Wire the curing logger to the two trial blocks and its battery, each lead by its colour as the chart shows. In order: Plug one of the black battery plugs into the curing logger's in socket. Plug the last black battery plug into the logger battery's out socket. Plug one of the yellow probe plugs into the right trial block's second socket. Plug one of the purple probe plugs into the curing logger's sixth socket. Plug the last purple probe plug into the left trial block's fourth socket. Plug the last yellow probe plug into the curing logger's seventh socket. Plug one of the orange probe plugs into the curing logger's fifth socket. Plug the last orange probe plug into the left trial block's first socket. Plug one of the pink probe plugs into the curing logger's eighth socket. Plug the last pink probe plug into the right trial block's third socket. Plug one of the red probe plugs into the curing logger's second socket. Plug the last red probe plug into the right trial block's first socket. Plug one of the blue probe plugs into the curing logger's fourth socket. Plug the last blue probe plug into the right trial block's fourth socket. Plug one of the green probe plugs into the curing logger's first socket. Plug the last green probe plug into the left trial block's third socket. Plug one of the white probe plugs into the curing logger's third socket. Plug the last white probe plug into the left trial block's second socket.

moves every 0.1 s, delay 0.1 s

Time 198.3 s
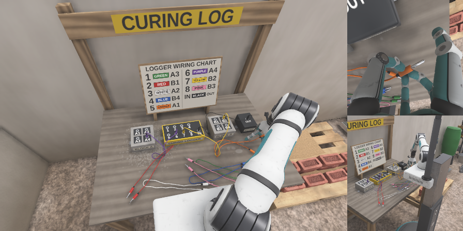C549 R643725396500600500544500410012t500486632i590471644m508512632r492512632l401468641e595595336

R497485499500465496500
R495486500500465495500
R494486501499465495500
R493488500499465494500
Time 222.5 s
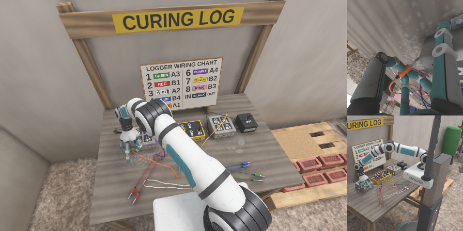C549 R442720371511590459597500526011t500486632i599468641m507511632r492511631l411471645e487599336

R498492507516500505500
R499493507515500504500m500494497
R500495506513500503500
R500495504510500503500
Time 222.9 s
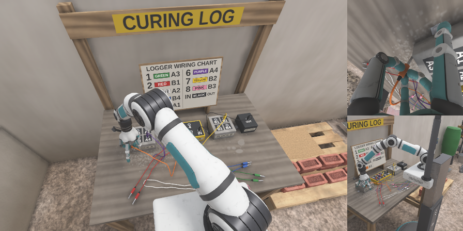C549 R441717375505598481597500525010t500486632i599468641m507509630r491511632l411471645e487586332

R500488501506500502500t500507496m499499500
R501479499502498500500r503494496
R502471500501489500500
R503468501501479500500
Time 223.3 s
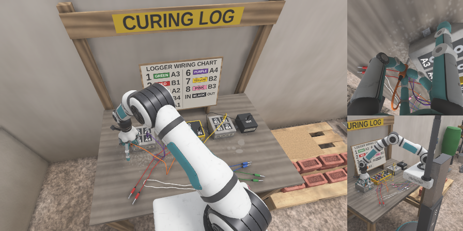C549 R440713377503600490596500527009t500487632i599468641m508508631r491511632l411471645e488579329

R504472509501471499500
R506480518501467498500t500506495m498499499r504494495
R507489524501466498500
R507496525500466498500
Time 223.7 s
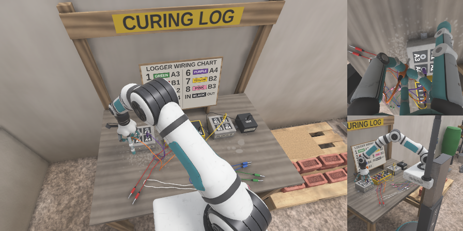C549 R442701381507600494578498562009t500487632i599468641m507508631r491511632l411471645e490573327

R508499524500466498500
R508499524500466497500m498500500
R507499525499466497500
R507500525498467496500
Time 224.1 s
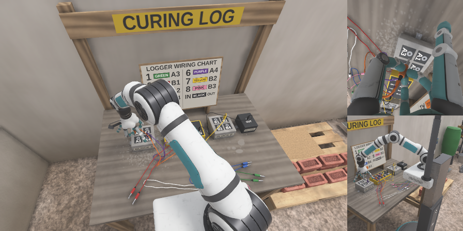C549 R445701392512599499537496593009t500487632i599468641m507508631r491511632l411471645e491578330

R508503527498467496500
R509508527499469496500m497496497r505495496
R506515519499477497500
R503519508499487498500
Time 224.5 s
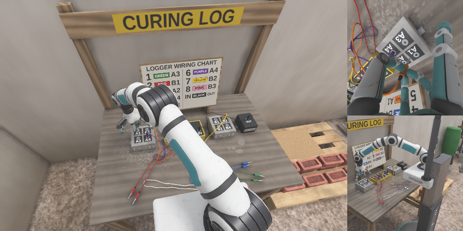C549 R448703404518598503489499599009t500487632i599468641m506509632r491511632l411471645e491586335

R502514502500494499500
R502505500t500504497m498498498r503496497
hold
hold
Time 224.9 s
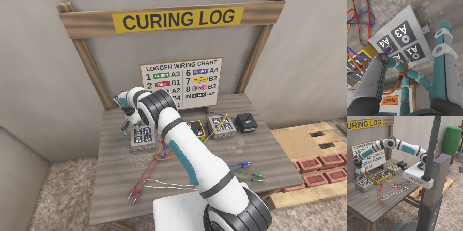C549 R449709407519598505476500597009t500487632i599468641m507509632r492511632l411471645e490591336

R501499499
hold
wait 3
R503499499
hold
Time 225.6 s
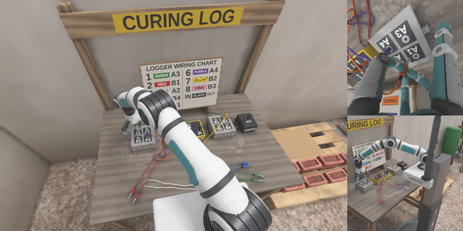C549 R449709407519598505476500597009t500487632i599468641m507509632r492511632l411471645e490591336

R502498499
hold
hold
R493506502
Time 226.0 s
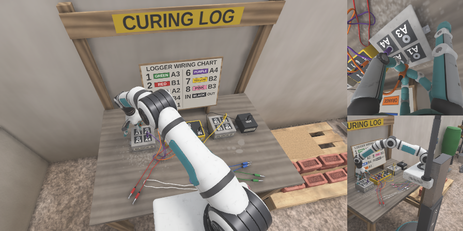C549 R449709407519598505476500597009t500487632i599468641m507509632r492511632l411471645e490591336

R486513506
R490513506
R498507504
R503504502
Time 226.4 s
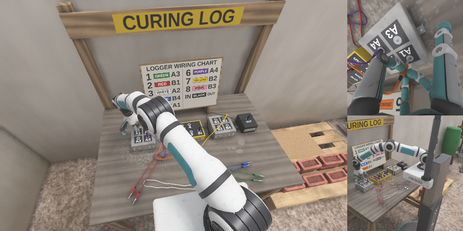C549 R445714409519598504476500597009t500487632i599468641m507509632r492511632l411471645e488599337

R503503501
R501503500500500501500
R499502499500500502500
R498501498499499503500
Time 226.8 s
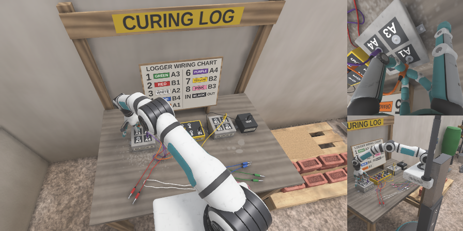C549 R445715410519598505477500597010t500487632i599468641m506509631r492512633l411471645e488601338

R497502498499499504500t500505497r504495497
R497503498499500504500t500506496m498497497r504494496
R498503498499500503500
R499502499500500502500
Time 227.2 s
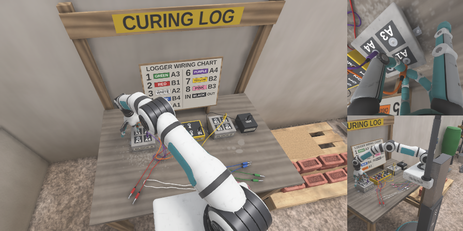C549 R443716410513599503476500597009t500487632i599468641m506508631r493511632l411471645e489601339

hold
hold
R502503499499500503500t500508494m497496497r504493495l499499500
R502505499499500505500t500512490i501500499m494493493r507489491l498499499
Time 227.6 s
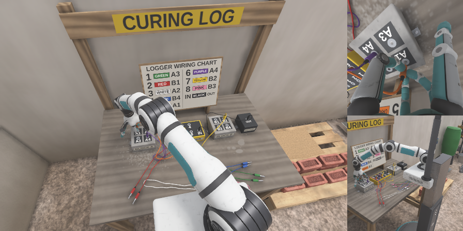C549 R442717410512599503476500597009t500487632i599468641m506508631r493511632l411471645e489601339

R502505499499500505500t500514489m494491492r508488490l499500500
R502505499499500504500i502499498m494492492
R502503499499500503500t500509492i507497495m496495495r505492493l494498497
R503500499t500501497i514495489m501502499r500498498l487496492
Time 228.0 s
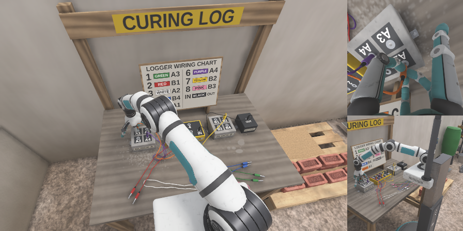C549 R442718410506600501476500597008t500487632i597469642m506508631r493512632l410471645e490600340

R504493499499500503500t500495500i512496491m504506501r497503500l482494488
R504486499499500504500t500494501m505507502r496504501l482494486
R504481499500500503500t500494502i504499497m504506503r496503501l485495487
R503483498500501502500t500498501i505499496r498502501l489497490
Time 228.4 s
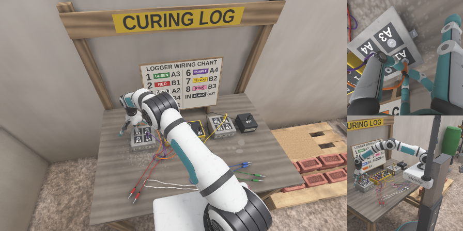C549 R443715409502600500476500597019t500482632i609464633m510513632r490514632l391464633e492597339

R501489499499500502500l492498492
Rm499500500
R501499499500500500500m499500500l499500498
Rt500502500m499498500r501499500l501500501
